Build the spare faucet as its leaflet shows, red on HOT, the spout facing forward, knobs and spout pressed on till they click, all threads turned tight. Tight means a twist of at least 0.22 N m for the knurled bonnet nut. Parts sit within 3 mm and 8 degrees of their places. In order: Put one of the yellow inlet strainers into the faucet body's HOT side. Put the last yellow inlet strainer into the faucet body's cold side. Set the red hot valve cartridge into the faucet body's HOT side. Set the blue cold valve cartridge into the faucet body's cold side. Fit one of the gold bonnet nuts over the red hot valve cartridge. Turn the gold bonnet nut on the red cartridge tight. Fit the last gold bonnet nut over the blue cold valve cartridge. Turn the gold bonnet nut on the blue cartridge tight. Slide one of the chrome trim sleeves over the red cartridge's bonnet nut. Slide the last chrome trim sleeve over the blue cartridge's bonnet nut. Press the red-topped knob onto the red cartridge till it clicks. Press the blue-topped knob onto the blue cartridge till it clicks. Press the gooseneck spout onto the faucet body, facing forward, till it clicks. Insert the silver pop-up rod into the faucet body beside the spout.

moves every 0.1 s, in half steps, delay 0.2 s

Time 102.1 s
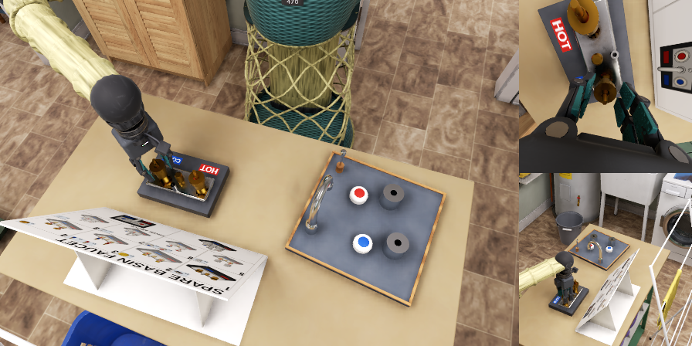C561 R430685364500600501437501422044e352633456

R500500500502400499500e500502500
R502498499500402500500
R502498499500400500500e500504500
R502498499500400500500
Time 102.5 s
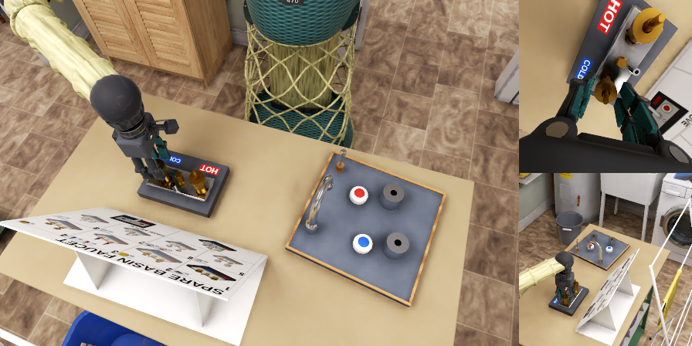C561 R430686365500600501508501400044e352634456

R501500502500400500500e500506500
R501498502500400500500
R500500500500400500500e501506497
R502500499500400500500
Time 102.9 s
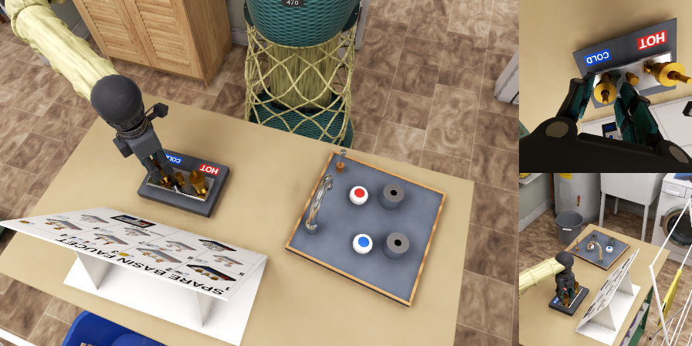C561 R430685365500600501575500434044e352634456

R503502501500400500500
R501500502500400500500e500510500
R500496500500400500500
R500500500500430500500
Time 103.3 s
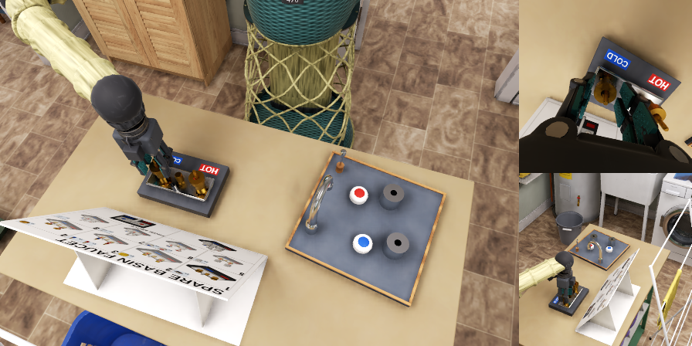C561 R430686365500600501600500504044e352635456

R502498499500472500500
R503498501500494500500
R502500499500500500486
R500500500
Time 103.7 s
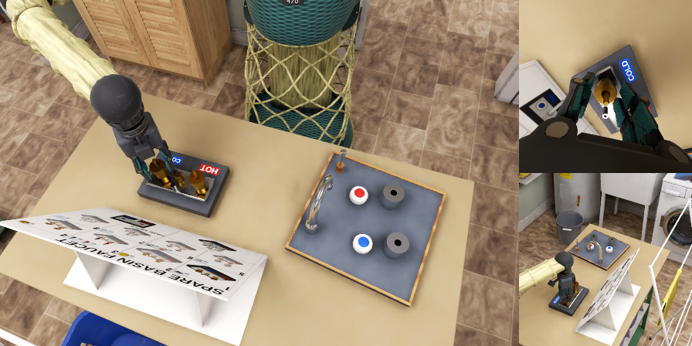C561 R430685365501600501590499544044e352636456

hold
hold
hold
R500498500500530500500
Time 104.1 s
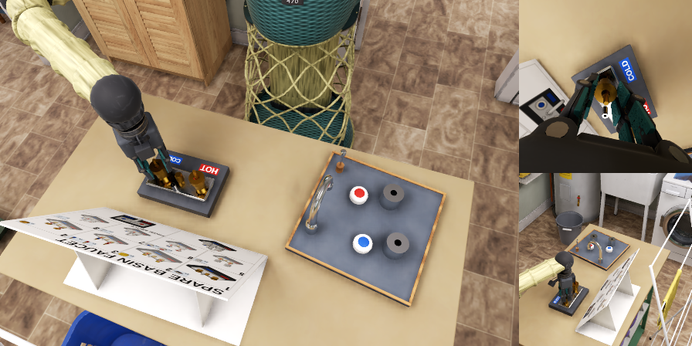C561 R430685364501600501590499544033e352636456

R500498500500572500500
R501498502501596502500e500498500
R501498502501600502500
R503500501500600500500e500500500
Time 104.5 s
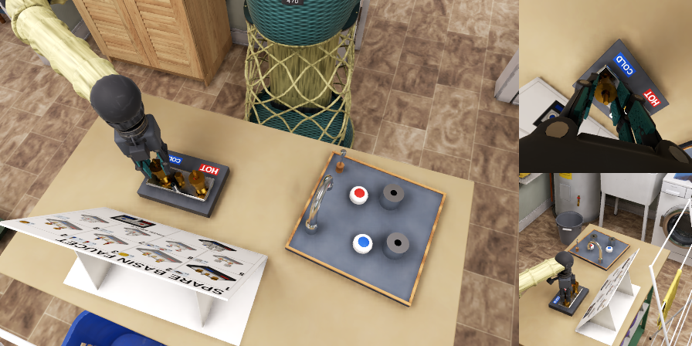C561 R430686364500600501600500501033e352635456

R503500501500602500500
R501500502500600500500e500500500
R501500502500600500500
R501500502500600500500
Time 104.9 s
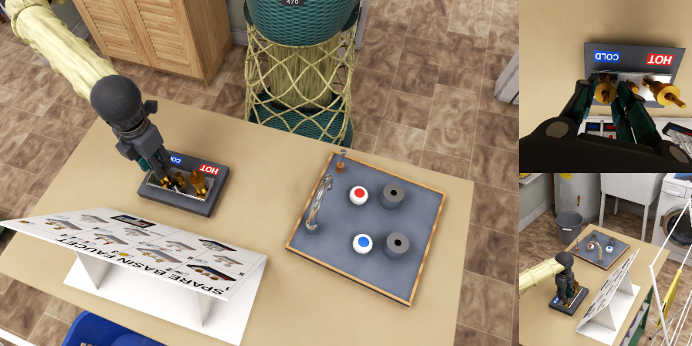C561 R430686364501600501572500431033e352635456

R502500499501600502500e500496500
R502500499501600502500
R502500499500600500500e500500500
R500500500500600500500
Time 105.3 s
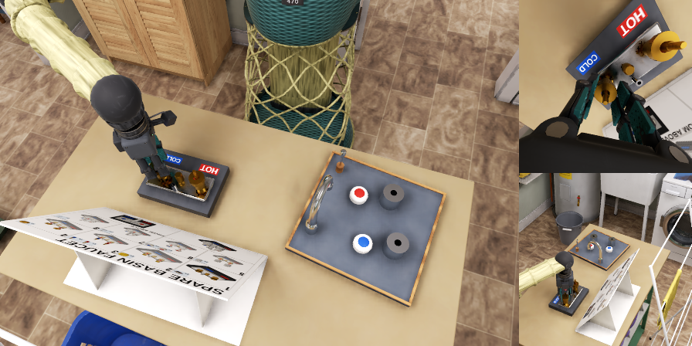C561 R430686365500600501504501400033e352633456

R501500502500600500500
R502500499500600500500e500498500
R502500499500600500500
R502500499500600500500e500498500
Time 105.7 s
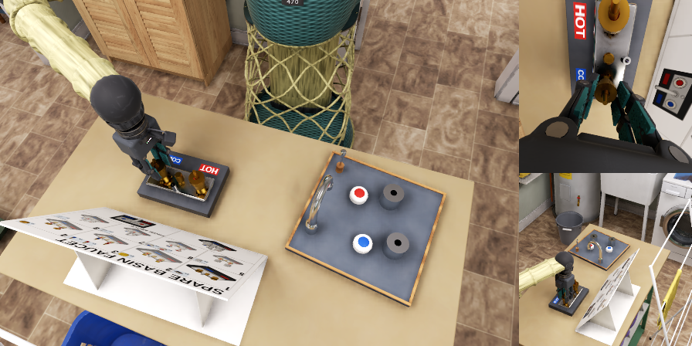C561 R430686365501600501433501425033e352633456

R502500499501600502500
R502500499501600502500e498502501
R502500499500600500500
R502500499498602501500
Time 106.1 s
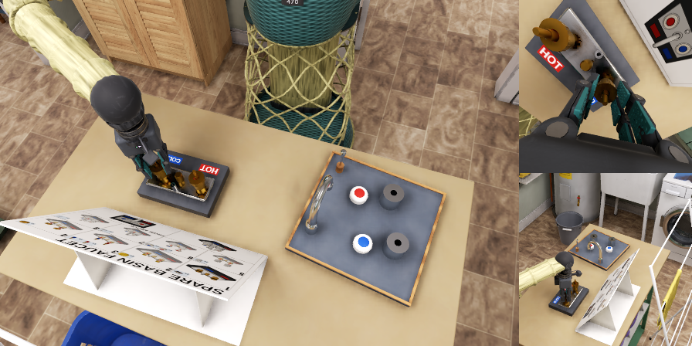C561 R430686365500600501400501492033e352632456

R502500499498600501500
R502500499500600500500e500502500
R502500499500600500500
R502500499500600500500
